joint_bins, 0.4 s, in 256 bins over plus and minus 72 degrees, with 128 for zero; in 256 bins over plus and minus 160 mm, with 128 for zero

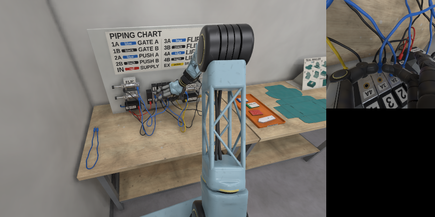R joints 14 31 -4 97 46 50 -134, 802 -77 149, 32 44 -84, -2 89 46, 6, tips 0 -17 158, 30 93 177, 0 12 161, -30 92 177. Torso joints 468. Base. Head -16 40. Camera 22 180 750, 74 -21 -64, -28 -96 0

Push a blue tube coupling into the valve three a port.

127 129 127 124 126 130 134 0 128 128 128 128 129 127 128 128 128 128 129 128 128 128 128 128 128 128
